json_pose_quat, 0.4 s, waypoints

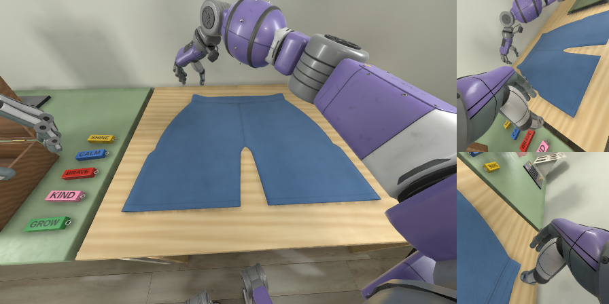R 750 -112 97, 29 -11 -95, 48 88 5, 51, tips 15 14 124, 21 80 126, 4 80 125, -12 81 122. L 419 195 198, 0 0 -100, -61 79 0, 42, tips 15 -19 124, 21 -76 125, 4 -77 125, -12 -77 122. Base. Head -22 52. Camera 188 -28 377, 57 -23 -79, -37 -93 0
{"right": {"position": [0.750, -0.112, 0.097], "rotation": [0.157, 0.249, 0.956, -0.016], "gripper": 0.051, "thumb": [0.015, 0.014, 0.124], "index": [0.021, 0.080, 0.126], "middle": [0.004, 0.080, 0.125], "ring": [-0.012, 0.081, 0.122]}, "left": {"position": [0.419, 0.195, 0.198], "rotation": [0.000, 0.323, -0.947, 0.002], "gripper": 0.042, "thumb": [0.015, -0.019, 0.124], "index": [0.021, -0.076, 0.125], "middle": [0.004, -0.077, 0.125], "ring": [-0.012, -0.077, 0.122]}, "base": [0.000, 0.000, 0.000], "head": [-0.384, 0.907]}

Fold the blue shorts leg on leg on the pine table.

{"right": {"position": [0.753, -0.114, 0.077], "rotation": [0.148, 0.245, 0.958, -0.014], "gripper": 0.052}, "left": {"position": [0.418, 0.163, 0.161], "rotation": [0.000, 0.106, -0.994, 0.001], "gripper": 0.045, "thumb": [0.015, -0.016, 0.124], "index": [0.021, -0.077, 0.125], "middle": [0.004, -0.076, 0.125], "ring": [-0.012, -0.078, 0.122]}}
